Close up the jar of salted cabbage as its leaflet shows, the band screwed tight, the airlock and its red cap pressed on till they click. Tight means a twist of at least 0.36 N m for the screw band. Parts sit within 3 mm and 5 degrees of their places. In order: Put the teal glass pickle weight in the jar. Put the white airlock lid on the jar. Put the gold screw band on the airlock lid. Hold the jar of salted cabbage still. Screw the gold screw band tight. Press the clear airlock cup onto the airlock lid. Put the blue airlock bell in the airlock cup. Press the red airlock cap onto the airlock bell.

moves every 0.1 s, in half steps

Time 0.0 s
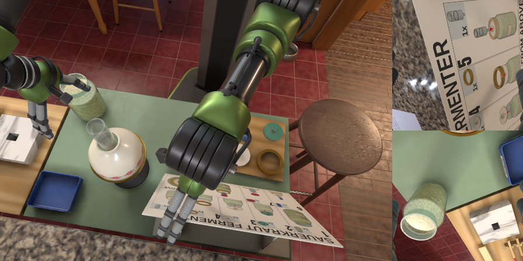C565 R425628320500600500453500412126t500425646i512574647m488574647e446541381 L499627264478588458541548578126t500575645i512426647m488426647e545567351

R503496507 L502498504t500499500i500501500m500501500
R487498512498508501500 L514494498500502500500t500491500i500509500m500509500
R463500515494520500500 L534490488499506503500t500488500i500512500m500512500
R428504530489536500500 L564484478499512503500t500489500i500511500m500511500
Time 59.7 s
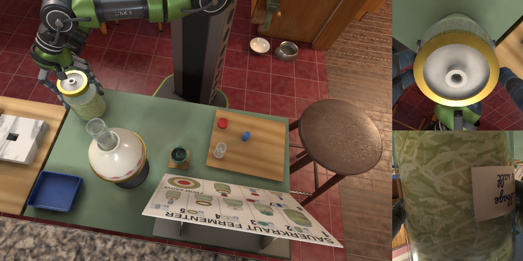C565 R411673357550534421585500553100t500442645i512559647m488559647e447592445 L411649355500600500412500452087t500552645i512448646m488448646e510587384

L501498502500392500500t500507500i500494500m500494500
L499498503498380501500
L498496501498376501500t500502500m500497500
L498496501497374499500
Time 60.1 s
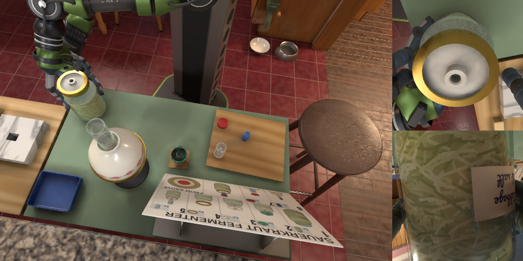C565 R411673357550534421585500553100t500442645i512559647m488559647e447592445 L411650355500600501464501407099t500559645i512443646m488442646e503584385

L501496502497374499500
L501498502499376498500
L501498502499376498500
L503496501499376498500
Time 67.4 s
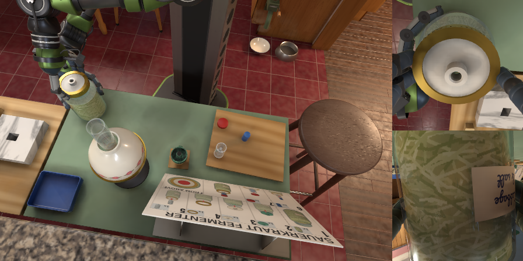C565 R411673357550534421585500553100t500442645i512559647m488559647e447592446 L410650356501600500479500402082t500549645i512450646m488450647e499582386

L508502499498542501500
L507504497500530500500
R501498502500500500500 L507504497500526500500
R501498502 L509504496500524500500
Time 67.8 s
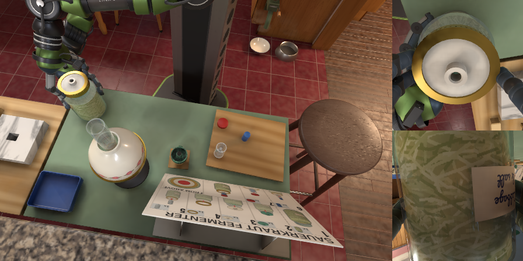C565 R411673357550534420585500553100t500442645i512559647m488559647e447592446 L410650356500600500457500410082t500549645i512449646m488450646e503584386

L509502496500524500500
L509502496500526500500
L507504497500526500500
L507504497500528500500
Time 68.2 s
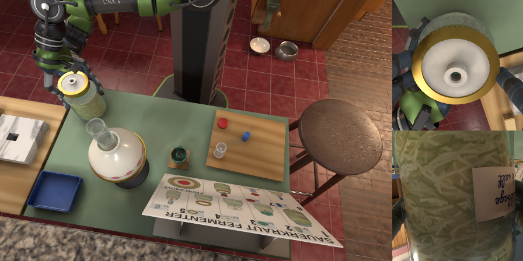C565 R411673357549534420585500552100t500442645i512559647m488559647e447592446 L411650356500600500445500417082t500548645i512449646m488450646e505585385

R503498501500500500500 L503498501500500500500
R502498499
hold
L502498499
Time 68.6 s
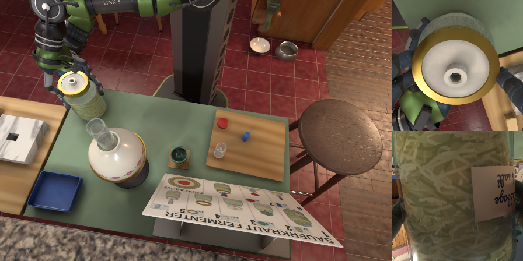C565 R411673357549534420585499552100t500442645i512559647m488559647e447592446 L411650356500600500445500417082t500548645i512449646m488450646e505585386

hold
Lt500481499i500518500m500517500
Lt500491500i500508500m500508500
L503498501500498500500t500501500i500499500m500499500
Lt500502500i500498500m500498500
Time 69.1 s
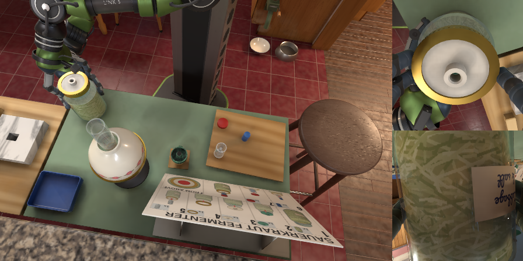C565 R411673357549534420585499552100t500442645i512559647m488559647e447592446 L411650356500600500445500416085t500550645i512448646m488448646e505585385

L503498501500500500500t500503500i500497500m500497500
L503490501t500503500i500497500m500497500
L503478501t500509500i500494500m500494500
L503464501t500507500i500496500m500496500
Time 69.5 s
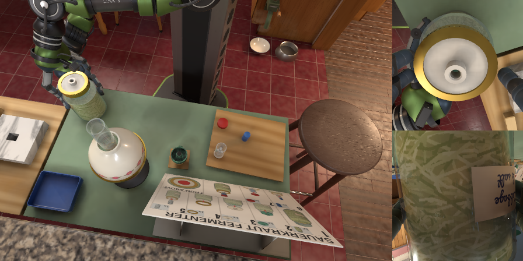C565 R411673357549534420585499552100t500442645i512559647m488559647e447592446 L411648356500600500445500417095t500556645i512443646m488444647e505585385

L503454501i500499500m500498500
L503460501
hold
hold
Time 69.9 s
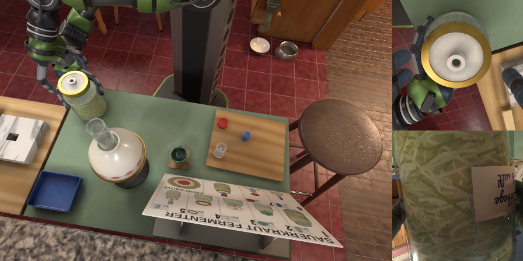C565 R411673357549534420585499552100t500442645i512559647m488559647e447592446 L411642356500600500445500417098t500558645i512443646m488443647e506585386

hold
hold
L509484501t500493500i500506500m500506500
L520470501t500487500i500513500m500512500
L547468504t500487500i500513500m500512500
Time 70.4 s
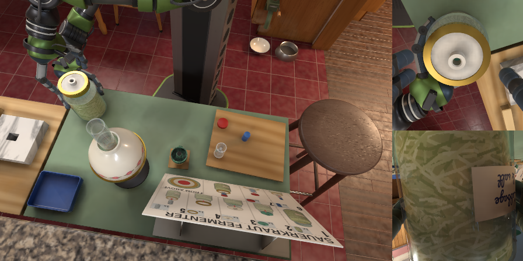C565 R411673357549534420585499552100t500442645i512559647m488559647e447592446 L412640356500600500445500417087t500553645i512448646m488448647e507586386

L574478506500498500500t500487500i500512500m500512500
L603490503500494500500t500494500i500511500m500512500
L620498498500492500500t500494500i500504500m500504500
L629506488500488500500i500502500m500502500
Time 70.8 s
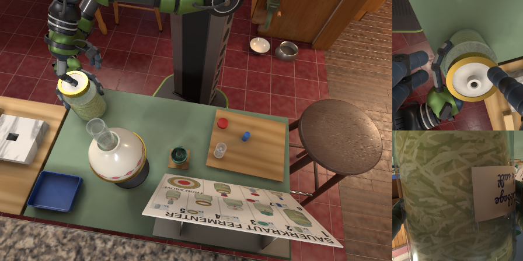C565 R411673357549534420585499552100t500442645i512559647m488559647e447592446 L428637357500600500447500415063t500541645i512461646m488461647e522590388

L628510480500486500500t500496500i500503500m500503500
L626514470500482500500t500489499i500509499m500510499
L624518464499478498500t500497500i500502500m500502500
L624522460499474498500t500490499i500507499m500507499
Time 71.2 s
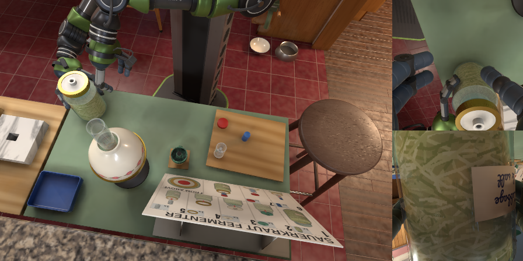C565 R411673357549534420585499552100t500442645i512559647m488559647e447592446 L450640352499600500456500410050t500533645i512467646m488466646e541592392

L623522456499472498500t500504501i500498501m500498501
L622522454499468498500
L619522453499466498500
L618522449497462499500i500498500m500498500
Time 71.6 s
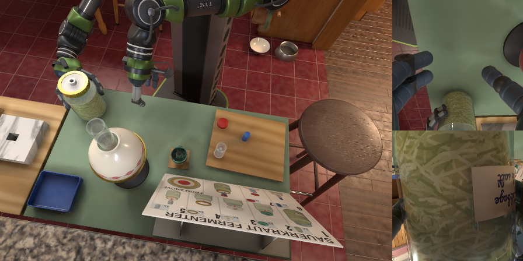C565 R411673357549534420585499552100t500442645i512559647m488559647e447592446 L472644344500600501475501403054t500536646i512465647m488465647e554590399

L616522446498460501500
L613522443499458498500
L609522440499456498500
L605522440499456498500
